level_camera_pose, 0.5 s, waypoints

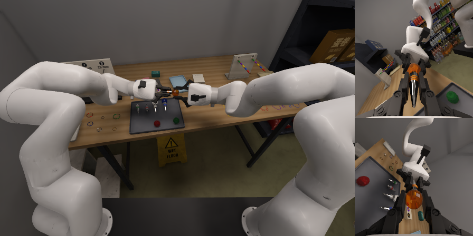R 7 464 570, -98 4 17, 5 -87 50, 33. L -57 466 582, 98 -3 -17, -12 58 -81, 19. Camera 644, 0 75 66, 100 0 0
R502616393402504517505413550033 L486617395598497483488558419019

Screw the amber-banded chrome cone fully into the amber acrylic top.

R502616393402504517505413550023 L486617395598497483488558419031
